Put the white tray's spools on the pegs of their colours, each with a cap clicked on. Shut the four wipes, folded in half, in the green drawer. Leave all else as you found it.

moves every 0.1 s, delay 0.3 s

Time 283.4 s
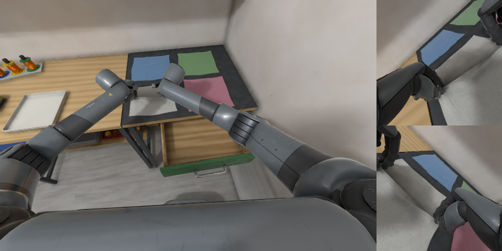C557 R474640392500600500476500597000t517539621i523547624m506546623r486543556e542589302 L424641385501600500507500400000t517454623i525440624m506444624r486457556e394587276 E497557

R500488500 L500489500
R499488500 L500488500
R500491500 L500490500
R500495500
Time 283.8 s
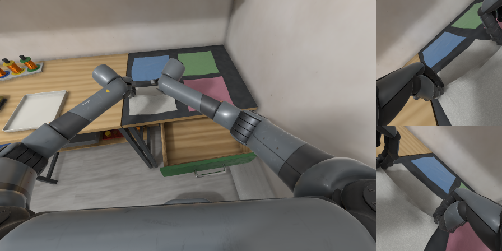C557 R474634392500600500477500597000t517539621i523547624m506546623r486543556e543588303 L424636385501600500507500400000t517454623i525440624m506444624r486457556e393586276 E497557

hold
hold
hold
R500493499 L500493499
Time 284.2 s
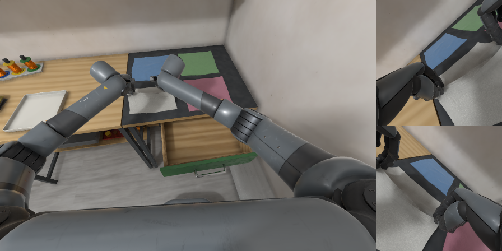C557 R474631392500600500477500597000t517539621i523547624m506546623r486543556e543587304 L424632385501600500507500400000t517454623i525440624m506444624r486457556e392584276 E497557

R500486499 L500486499
R501483500 L500482500
R501483500 L500483500
R501484500 L499484500
R501483500 L499484499
